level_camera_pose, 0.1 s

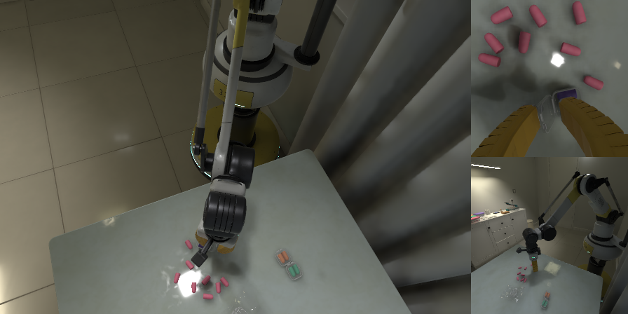R 15 822 202, -5 100 2, -94 -5 34, 25. Camera 852, 8 87 49, 100 -9 0
R504706300495600502406495534025

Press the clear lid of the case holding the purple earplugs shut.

R503708301495600502406495534024
